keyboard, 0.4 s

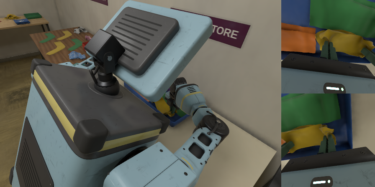R 207 664 685, 2 100 9, 58 6 -81, 3. L 128 664 801, 11 99 -4, 56 -9 -83, 3. Base. Camera 714, 1 62 79, 100 -2 0

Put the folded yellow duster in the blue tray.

R> a3 f9 s5 k2 q1 l1 L> a9 f10 s7 i1 q3 j2
